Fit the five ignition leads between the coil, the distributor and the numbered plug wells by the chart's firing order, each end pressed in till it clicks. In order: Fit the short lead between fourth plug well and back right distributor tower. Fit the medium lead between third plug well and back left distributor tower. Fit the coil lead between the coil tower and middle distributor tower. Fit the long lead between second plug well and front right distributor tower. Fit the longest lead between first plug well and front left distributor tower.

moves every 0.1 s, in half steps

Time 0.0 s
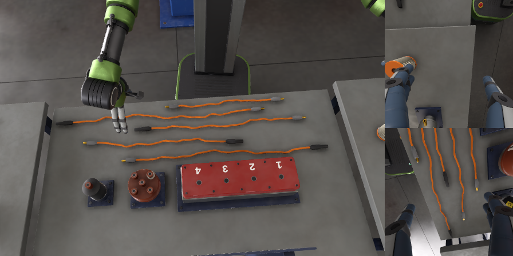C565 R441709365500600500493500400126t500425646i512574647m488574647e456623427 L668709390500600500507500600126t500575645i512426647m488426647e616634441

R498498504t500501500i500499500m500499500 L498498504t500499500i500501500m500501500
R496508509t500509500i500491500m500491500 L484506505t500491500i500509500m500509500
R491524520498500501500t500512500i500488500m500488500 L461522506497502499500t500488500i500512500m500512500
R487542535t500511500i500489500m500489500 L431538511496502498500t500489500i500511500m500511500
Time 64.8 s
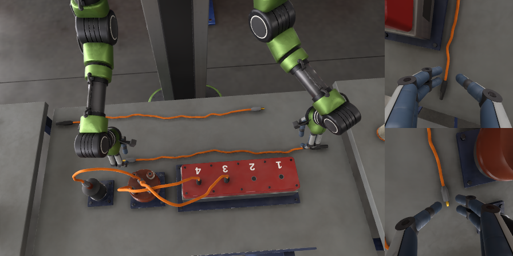C565 R434741334511599487494488401025t500478645i512521647m488521646e429655406 L597738348495598483484516597025t500522645i512479647m488480647e555653408

R525522505519480530500 L596532486522520472500
R520516506516484525500 L572530490518516476500
R513508506 L543520494511512484500
R507504503505494508500 L519510497
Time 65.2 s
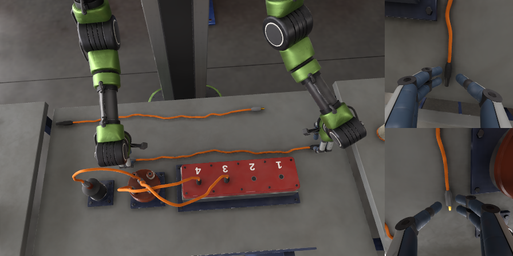C565 R438744335496600497505497400025t500478645i512521647m488521646e432654399 L611744347508600495495506600025t500522645i512479647m488480647e563648396

R500502504
hold
hold
hold
hold
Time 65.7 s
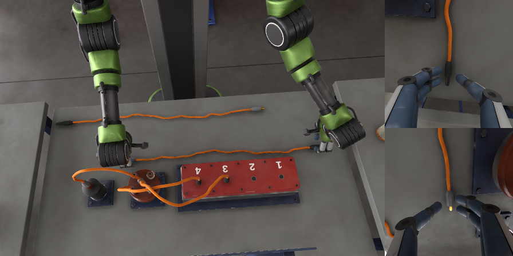C565 R438744335496600498506498400025t500478645i512521647m488521646e433654398 L612744347509599495496506600025t500522645i512479647m488480647e564647395

hold
R497500499 L496498498
hold
R497500499
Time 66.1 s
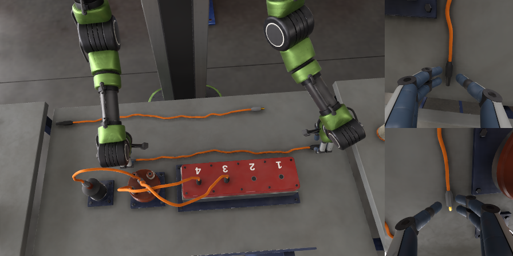C565 R438744335496600498506498400025t500478645i512521647m488521646e433654398 L612744346509599495496506600025t500522645i512479647m488480647e564647395

R497500499
hold
hold
hold
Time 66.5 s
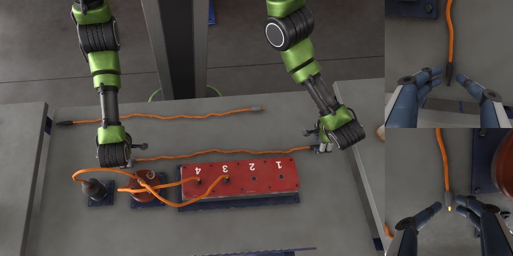C565 R438745335496600498506498400025t500478645i512521647m488521646e433653397 L611744346509599495496506600025t500522645i512479647m488480647e564647395

R498516504501500497500 L496514500500496500500
R498530504 L494532502502494499500
R498542504 L494542502502494499500
R499540503 L496542500
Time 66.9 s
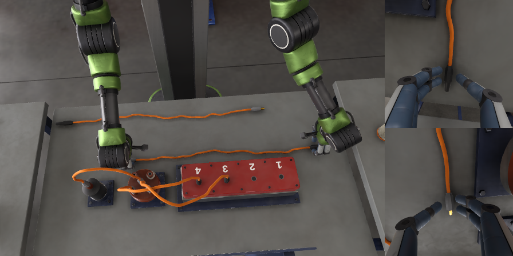C565 R438749335497600498506499400025t500478645i512521647m488521646e433653395 L611749346510599496493505600025t500522645i512479647m488480647e566645391

R498528501 L497528499
L498514501
hold
hold
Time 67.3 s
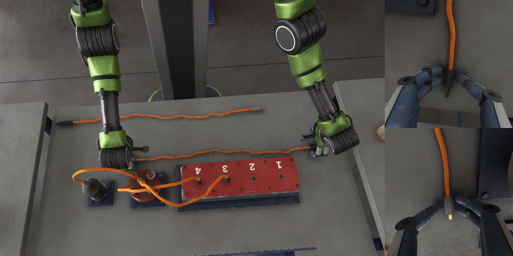C565 R438752335497600498506498400025t500478645i512521647m488521646e433652393 L611752346510599496493505600025t500522645i512479647m488480647e568642387

Ri500501500
Rt500499501 Lt500501501
Rt500507500i500491500m500492500 L498500501t500493501i500506500m500505500
R499504503t500504499i500496499m500497499 L497502502t500490501
Rt500516494i500487496m500488496 L498504501t500495500i500506500m500506500
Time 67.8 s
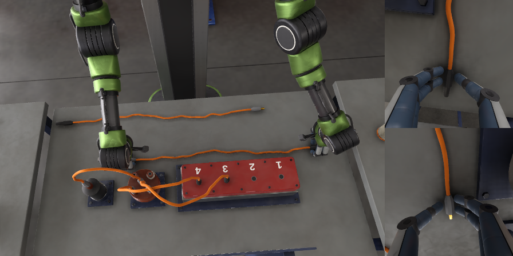C565 R438752335497600498506499400018t500482645i512517647m488517646e433652393 L611751346510599496493504600017t500517646i512483647m488483647e569642387

Rt500526487i500479491m500480492 Lt500495500i500506500m500506500
Rt500526486i500478490m500478491 L498504501498500501500t500493497i500505498m500505498
Rt500524487 L498504501t500482492i500512495m500512495
R499502503t500523488i500478491 Lt500473485i500518491m500518491
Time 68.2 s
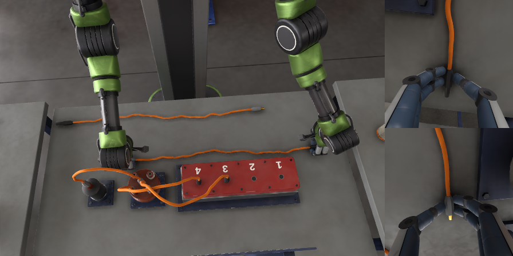C565 R438752335497600498506498400011t500486643i512515645m488515645e433652393 L611752346509599496493504600012t500514645i512486647m488485647e569642387

Li500519491m500519491
Lt500474486i500520491m500521491
Lt500473485i500522490m500522490
R498500504499502498500 L497500502498498501500m500523489
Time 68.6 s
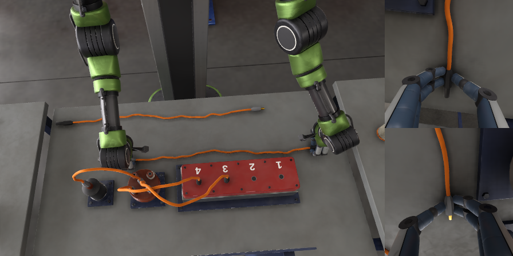C565 R438752335497600498506498400011t500486643i512515645m488515645e433652393 L611752346509599496493505600010t500513644i512486646m488485646e569642387

R493486504496506493500 L493486500494494506500
R487470506491512487500 L488468500489488509500
R483446506487520480500 L483444499482480516500
R480428506483526473500 L477426501476474522500
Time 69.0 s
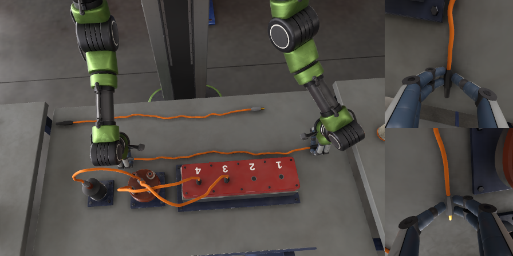C565 R436747335504600493498493400011t500486643i512515646m488515645e431654399 L609747345504599490485510598010t500513644i512486646m488485646e566646393

R478420502481528470500 L475418502471472526500
R478416500480530468500 L473416498470472527500
R480418494478530469500 L475420495470472527500
R482420490477530467500 L475424487470470527500
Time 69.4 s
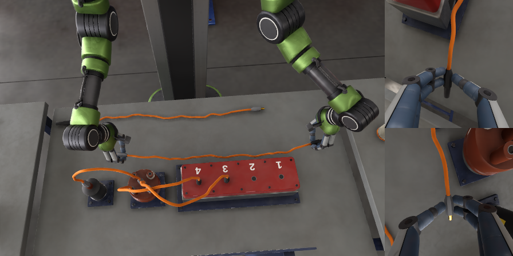C565 R433734334519596480480484403011t500486643i512515646m488515645e429656411 L605734344493596474467523592010t500513644i512486646m488485646e561651405

R484426486477530467500 L475430483470470527500
R487432487478530466500 L473434480470472527500
R491440487478530466500 L466440477471472528500
R496448486478530466500 L458444472471472528500
